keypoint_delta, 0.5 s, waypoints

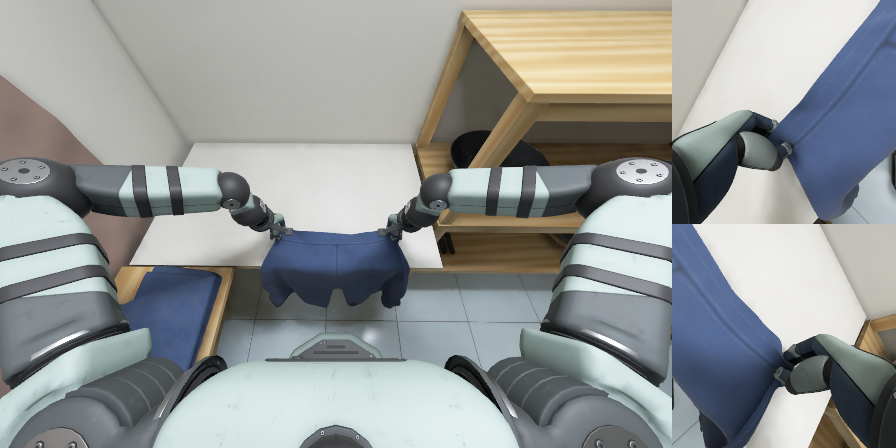R 172 590 323, 4 96 -29, -9 29 95, 0, tips 15 42 101, 20 53 107, 5 50 106, -10 43 103. L -171 586 321, -3 95 -30, -11 -30 -95, 0, tips 14 -44 99, 20 -51 105, 5 -48 105, -10 -43 102. Base. Head 0 57. Camera 626, 0 84 54, 100 0 0

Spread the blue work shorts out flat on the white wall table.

R500502551500500501500500501t504529479i497472485m499486493r500500500 L500502552501500500501500500t504476483i496525487m498512493 B500500500 E501500
